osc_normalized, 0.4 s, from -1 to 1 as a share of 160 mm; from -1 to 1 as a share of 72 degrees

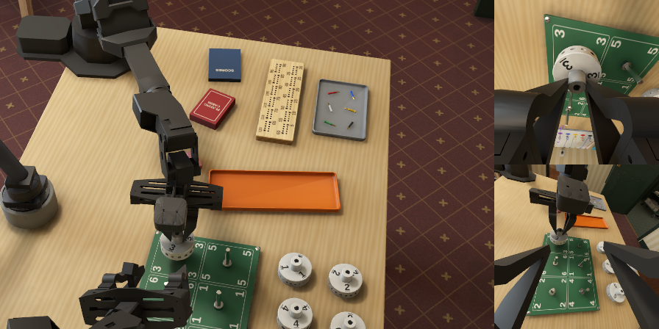R 290 -251 212, 28 83 -49, 94 -12 33, 66. L 294 -105 89, -1 -27 -96, 100 -2 -1, 19. Camera 386 -733 1056, 2 64 -77, 100 3 5

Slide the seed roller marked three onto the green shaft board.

[0.000, 0.000, 0.000, 0.000, 0.000, 0.000, -1.00, -0.002, 0.000, -0.041, -0.001, -0.009, 0.001, 0.57]
